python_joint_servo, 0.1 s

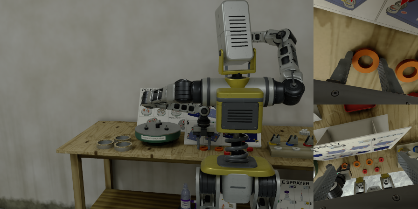R joints 137 5 -125 64 -37 90 -136, 478 -42 382, 1 0 -100, 0 -100 0, 110. L joints 71 46 -101 127 64 -79 85, 299 142 13, 0 0 -100, -1 -100 0, 45. Torso joints 447. Base. Camera -1278 116 594, 96 17 -21, 17 -99 -3
right.servo_j([2.391, 0.093, -2.181, 1.123, -0.645, 1.578, -2.373])
right.gripper.move(0.110)
left.servo_j([1.231, 0.796, -1.756, 2.219, 1.117, -1.387, 1.483])
left.gripper.move(0.045)
torso.move(0.447)
base.move(0.000, 0.000, 0.000)

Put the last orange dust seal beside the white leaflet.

left.gripper.move(0.060)
